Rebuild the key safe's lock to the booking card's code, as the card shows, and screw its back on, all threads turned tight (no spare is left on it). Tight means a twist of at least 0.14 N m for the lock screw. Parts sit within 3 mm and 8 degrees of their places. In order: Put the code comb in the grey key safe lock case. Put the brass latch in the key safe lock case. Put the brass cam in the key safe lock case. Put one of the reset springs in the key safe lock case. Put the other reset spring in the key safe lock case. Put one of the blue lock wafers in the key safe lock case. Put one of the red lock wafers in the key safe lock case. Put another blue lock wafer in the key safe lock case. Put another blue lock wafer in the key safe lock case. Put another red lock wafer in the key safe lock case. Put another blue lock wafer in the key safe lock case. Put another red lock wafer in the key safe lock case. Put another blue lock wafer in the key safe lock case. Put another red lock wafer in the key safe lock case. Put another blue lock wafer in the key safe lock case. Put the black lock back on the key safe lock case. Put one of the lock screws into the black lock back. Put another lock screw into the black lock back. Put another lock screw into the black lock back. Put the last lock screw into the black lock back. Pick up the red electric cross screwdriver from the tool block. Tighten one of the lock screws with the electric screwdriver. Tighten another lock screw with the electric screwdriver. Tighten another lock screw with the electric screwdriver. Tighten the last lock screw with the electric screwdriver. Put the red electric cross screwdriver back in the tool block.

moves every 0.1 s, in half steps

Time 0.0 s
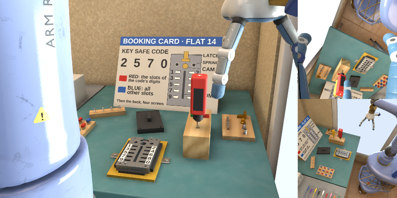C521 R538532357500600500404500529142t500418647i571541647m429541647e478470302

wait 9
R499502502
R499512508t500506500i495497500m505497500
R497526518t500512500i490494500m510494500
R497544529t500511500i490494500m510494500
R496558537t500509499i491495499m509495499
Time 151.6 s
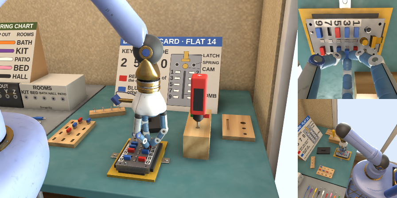C521 R495594416497600499569502572005t500488646i510505646m494504644e444470417

R502506501
R500504500
hold
hold
Rt501509495i492492494m501498499
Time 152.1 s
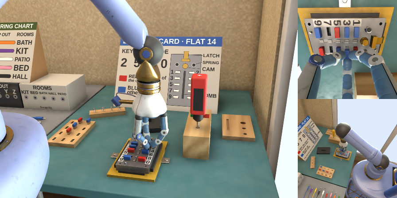C521 R496595416497600500569502572005t500488646i510505646m493504645e445470417

Rt500504498i496495498m501499500
Rt500499500i500499500m500501500
Ri501500500m499501500
Rt500498500i502500500m498501500
Rt500498500i502501500m498501500
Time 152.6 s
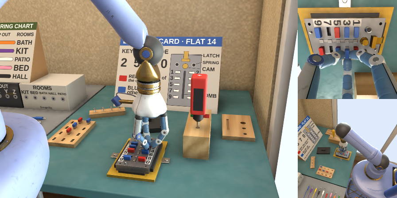C521 R496595416497600500569502572008t500486646i511506646m492505645e445470417

Rt500497500i503501500m497502500
Rt500496500i503502500
Ri503502500m498501500
Rt500499500i503502500
Rt500501500
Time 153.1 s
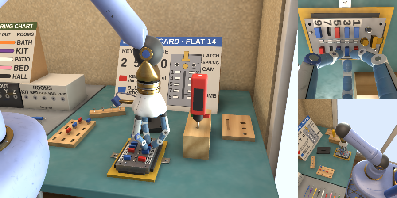C521 R495595416497600500569502572014t500483646i514507645m489507645e445470417

Ri503501500
hold
Ri502501501m499500500
Ri500500501m498501500
Rt500499501i502502501m496502502
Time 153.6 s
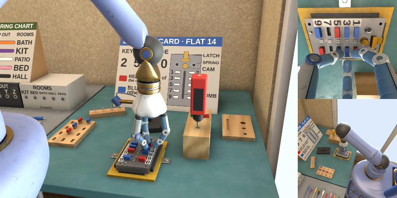C521 R495595416497600500569502572016t500484646i516508646m488507645e445470417

R500496500i500501500m498501501
R500488500t500503499i496499498m504498499e490498503
R492478503500506500500t500508497i491495496m509495496
R481472510500514500500t500499500i499500501m498501501
R462472519500526500500t500497501
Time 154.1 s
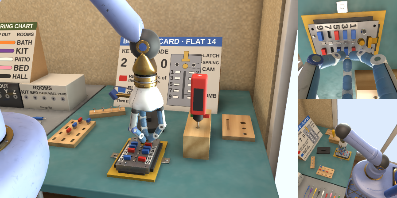C521 R493590418497600500574502567010t500486645i512507645m490506645e441468417

R443474529500538500500
R427480537500548500500i502501501
R419484540498554499500
R417490540498556499500e412496505
R416492542500556500500e411500501
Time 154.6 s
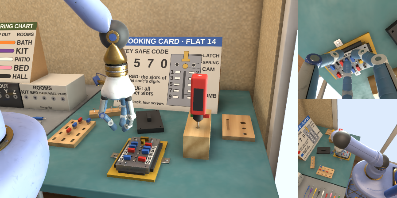C521 R473586428498600500596502527017t500483646i514508646m485508647e421464418

R416494542500556500500e415502498
R416496542500556500500e416504494
R416500542500556500500
R416502542498556499500
R416504542498558499500
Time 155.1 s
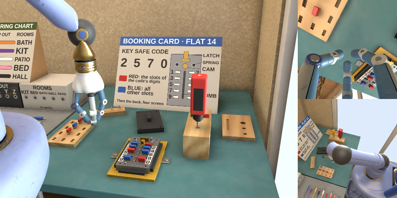C521 R450586439499600500597501476017t500483646i514508646m485508647e399466416

R416506542500558500500
R418510542501556498500e428526486
R420514539500554500500e432532487
R433522531500544500500
R454528522500532500500
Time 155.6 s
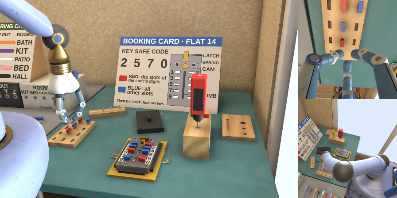C521 R432589448500600500578500438017t500483646i514508646m485508647e381473413

R475528514502518501500
R489524506502508501500
R497514501
hold
hold
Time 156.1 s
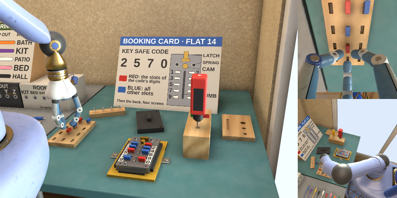C521 R428594450500600500573500431017t500483646i514508646m485508647e380477414

R502502501
R503510499
R501518498
R501520498
R500520500
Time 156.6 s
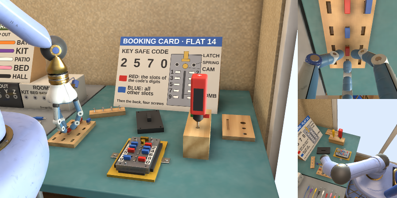C521 R429597450500600500573500431017t500483646i514508646m485508647e380479415

R500516500
R500508500
R500502500
hold
Rt500502500i498499500m502499500
Rt500504500i496498500m504498500
hold
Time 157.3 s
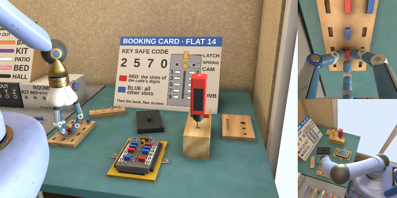C521 R429599450500600500573500431014t500485646i513508646m487508647e381480416

Rt500504500i496498500m504497500
Rt500500499i499499499m501499499
Rt500504498i494496496m506496496
Rt500509495i488492492m512494492
Rt500512494i486491491m514492491
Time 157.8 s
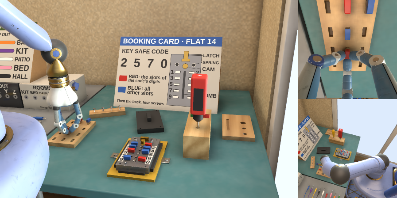C521 R429599450500600500573500431007t500487646i510507646m492504645e381480416

Rt500509496i489492494m509495495
Rt500507497i492494495m505497497
hold
hold
R500486500
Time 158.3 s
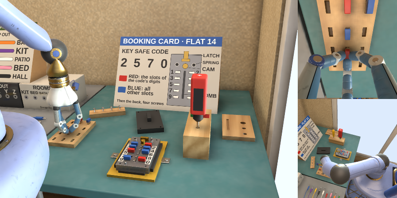C521 R429599450500600500573500431004t500488646i509506645m493504644e381480416

R503470499500498500500
R513462490500490500500e501476487
R525464480500480500500i493493495
R542470472500466500500
R555474460500454500500t500508496i492492495m506496497
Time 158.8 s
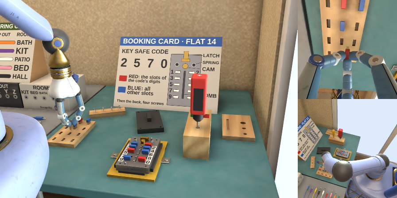C521 R434591446500600501582501442004t500488646i509506645m493504644e383473414

R564480453500448500500t500509495i491491493m507495495
R568482450500446500500t500510494i489490492m509494494
R568486450498444499500t500511494i488490492m510494494e556476505
R568488450500444500500m509494494e558480506
R567490452500444500500i489490492
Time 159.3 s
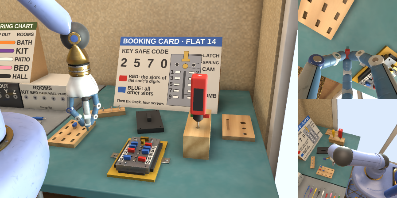C521 R451587433499600502599501488004t500488645i509506645m494503644e399464415

R568492450500444500500
R568494450500444500500
R568496450500444500500
R567500452500444500500
R567502452499444502500
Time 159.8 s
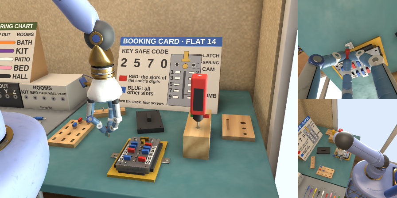C521 R469586420498600502592501538004t500488645i509506645m494503644e419460414

R566506454499446502500e569504500
R560510458500450500500
R547518465498460499500
R531524476498474499500i489489492
R515524489500486500500
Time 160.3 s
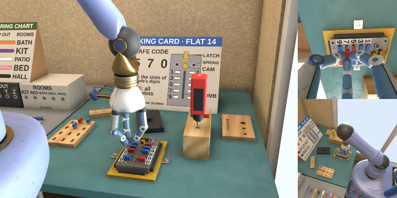C521 R483589410497600500570502571004t500488645i509506645m494503644e435462414

R504520495t500509495i492490494m506496496
Rt500508496i494492496m503497498
R500504500
hold
hold
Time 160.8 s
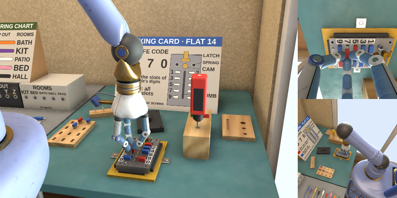C521 R483592410497600501569502573004t500488645i510505646m493503644e438464415

hold
R499502502499498502500
R499508502501494503500
R500508500501496503500
R503506499
R503506499
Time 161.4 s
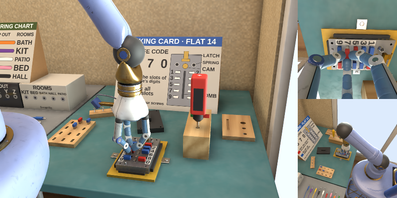C521 R483594410495600501567503574004t500488645i510505646m493503644e439465415

R502506501
R502504501
R500504500
hold
hold
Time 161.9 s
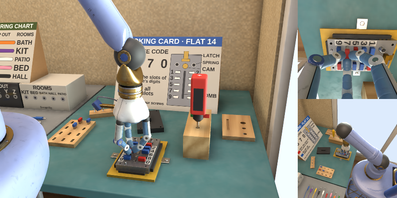C521 R484595410495600501567503574004t500488645i510505646m493503644e440466416

Ri493491495
hold
Rt500507497i495493496m502498499
Rt500502499i498498499m501499500
Rt500499500i500501500m499500500
Rt500499500i501501500m499501500
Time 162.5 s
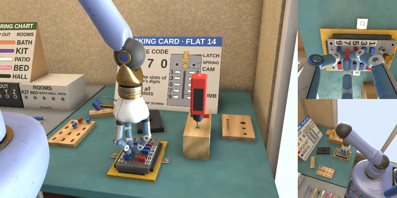C521 R484595410495600501567503574006t500487646i510506646m493504644e440466416

Rt500498500i502501500m498501500
Ri503501500m498501500
Rt500498500m498501500
Ri502501500m496502500
Ri502501500m495503501
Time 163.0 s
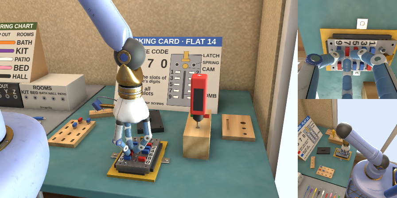C521 R484595410495600501567503574012t500484646i513508646m490505644e440466416

Rt500499501m495503502
Rt500499501
Rt500499500m498502501
Ri501501501
Rt500498500
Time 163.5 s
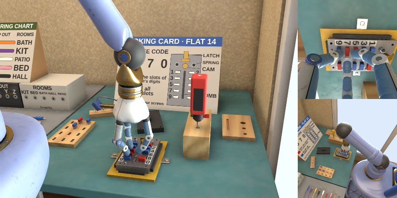C521 R484595410495600501567503574018t500483646i515509646m485508646e440466416

Rt500499500
Ri500499500
R500492500t500504499i496497498m504498498
R499484502t500508497i491495496m509495496
R490476509500508500500t500510496i488493494m512493494
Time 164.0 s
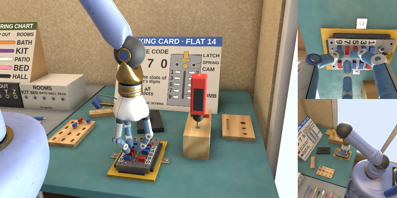C521 R484594410495600501567502574015t500484646i513507646m487508645e439465415

R479472520500518500500t500498501i503502502m497502502
R464472535498532499500t500494503m493504504e440488504
R449478546499544497500e423492508
R438484557499552497500e417496507
R435486560501556498500e419500504
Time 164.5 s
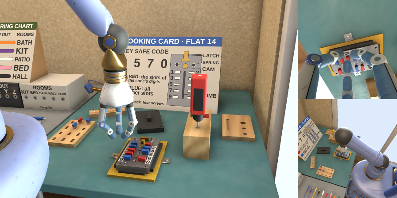C521 R473587420497600501587502549017t500483647i514508647m486508647e423462416

R436490562500556500500e419506502
R434494562500558500500e419512502
R434496562498558499500
R433498564499558497500
R433500564501558498500
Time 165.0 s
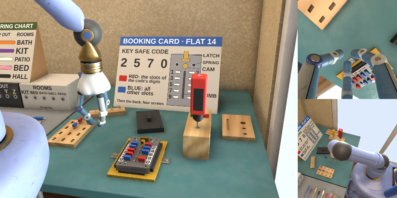C521 R456585436499600501600501499018t500483647i514508647m485509647e402465416

R433502564500558500500
R434504562500558500500
R434508562500558500500e438538499
R435512560500556500500e444546501
R441516554500552500500
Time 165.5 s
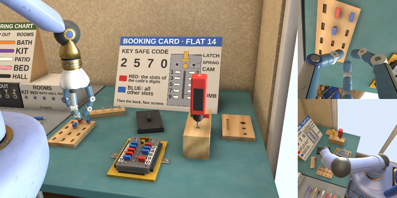C521 R440587451500600500589500454018t500483647i514508647m485509647e385475416

R455524542500540500500
R471528529500528500500
R485526516502514501500
R494520504
R500510500
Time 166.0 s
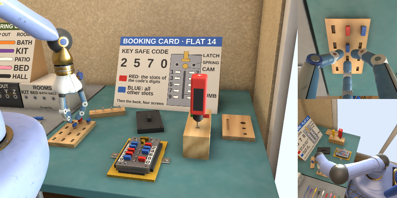C521 R431593459500600500573500432018t500483647i514508647m485509647e381482417

hold
hold
hold
R501510498
R501520498499502502500
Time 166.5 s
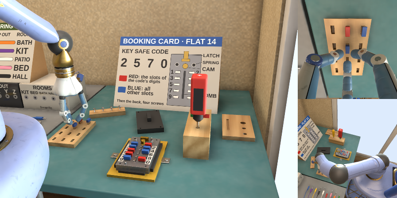C521 R431595459500600500573500432018t500483647i514508647m485509647e381482418

R501522498
R502520501
R500514500
R500508500
R500504500
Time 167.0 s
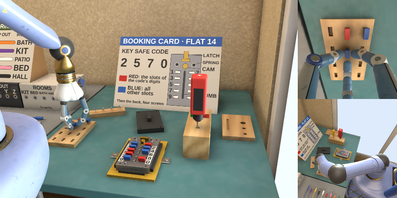C521 R431599459499600500572500431018t500483647i514508647m485509647e382485419

hold
hold
Rt500503500i497499500m503498500
Rt500506500i495497500m504497500
Rm505497500
Rt500501499i499499499m502499499
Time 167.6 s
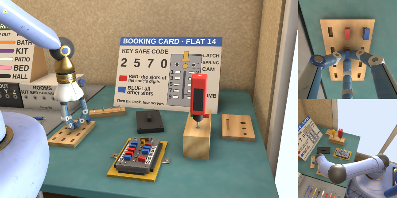C521 R431599459499600500572500431010t500487647i511507647m489506647e383485419

Rt500505497i493496496m507496496
Rt500510495i487492492m512493493
Rt500513494i484490490m514492491
Rt500512494
Rt500507496i491493494m506497496
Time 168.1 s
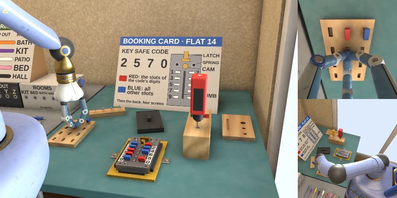C521 R431599459499600500573500431004t500489646i509507646m494504644e383485419

Rt500507496i491492494
hold
R500496500
R500484500
R503472497500498500500
R513464488500490500500e498476488
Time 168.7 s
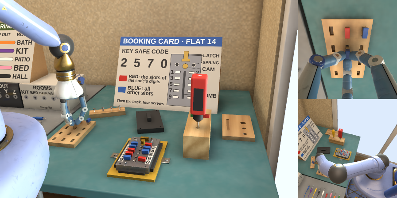C521 R431596459499600500573500432004t500488646i509506646m493504644e382483418

R527462476500480500500
R546466460500466500500i492491494
R562474448500454500500t500509496i491491494
R572478441501448498500t500510495i489490492m508496495
R572482439500446500500t500511494i488489491m509495494e553464502
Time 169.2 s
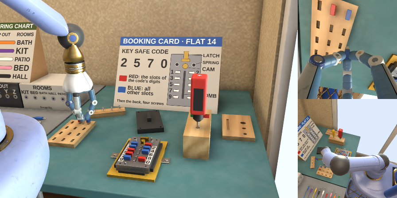C521 R444588449500600501591501459004t500488646i509506646m493504644e391473417

R574486435498444499500t500512494i487489491m510494494
R574488435498444499500
R573490437500444500500i488488491
R575492438500444500500
R573496437498444499500e574484500
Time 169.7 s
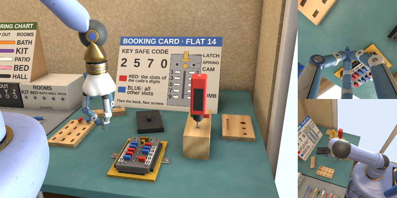C521 R464586432499600502600501508004t500489646i509506646m494503644e409464417

R573498437498444499500e574490500
R574500435500444500500e580492496
R575504438500444500500
R572508439500444500500
R566512445500450500500
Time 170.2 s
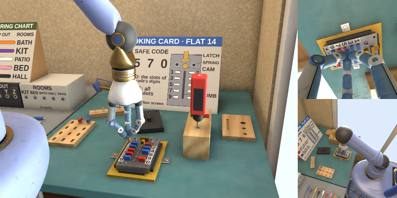C521 R483586415499600501583500556004t500488646i510506646m494503644e431462415

R552520456500460500500
R534526469500472500500
R518526483498486499500
R507520494t500510494i490489492m506496496
R500510500500500500500t500509496i492490494m504498498
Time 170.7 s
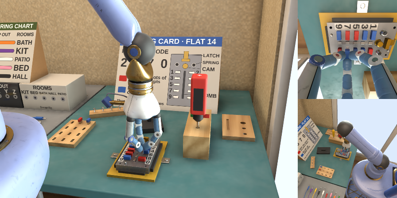C521 R491592408498600500569501573004t500488646i510505646m494503644e443465415

hold
Rm504498498
Rt500509495
R500500500
R504502500499500502500
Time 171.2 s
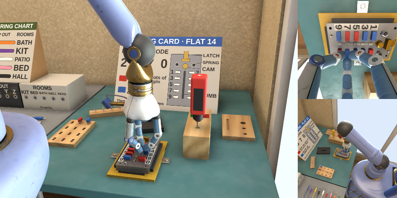C521 R491593408498600501569501573004t500488646i510505646m494503644e443465414

R511504500500498506500
R513504501499498508500
R509504499
R505504498499500502500e501512507
R503504499
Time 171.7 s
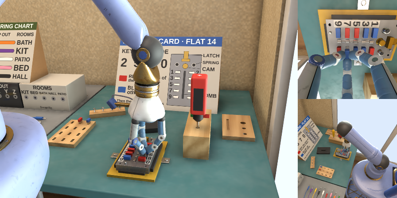C521 R493594408494600500568504573004t500488646i510505646m494503644e446469416

R503506499
R503506499
R500504500
hold
hold
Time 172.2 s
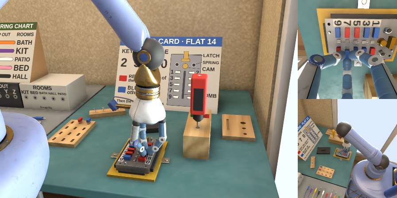C521 R493595408494600500568504573004t500488646i510505646m494503644e446470416

R500500500
hold
Ri493492495m503498498
Rt500504498i497496498m501499499
Rt500499500i501500500m499500500
Ri501500500m499501500
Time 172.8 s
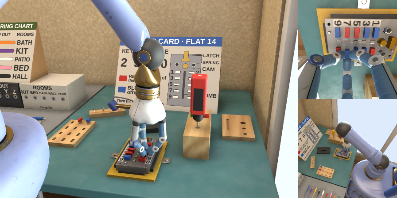C521 R493595408494600500568504573007t500487646i511506646m493504644e446470416

Rt500498500i501501500m498501500
Rt500498500i502501500m498501500
Rt500496500i503502500m497502500
Rt500496500i504502500
Rt500496500
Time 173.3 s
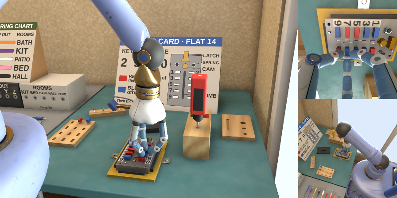C521 R493595408494600500568504573012t500484646i512507646m490506644e446470416

Rt500499500i504501500
Rt500501500i503501501
hold
hold
Ri502502501
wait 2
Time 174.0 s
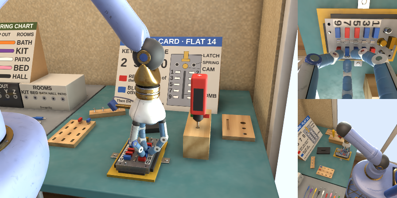C521 R493595408494600500568504573014t500483646i515508645m489506644e446470416

R500494500t500499500i503502501m498501500
R499484502t500496500i505504501m495503501
R500476511500506500500t500496501i503502501m494504502
R502472527500516500500m495503502
R502474548499530497500
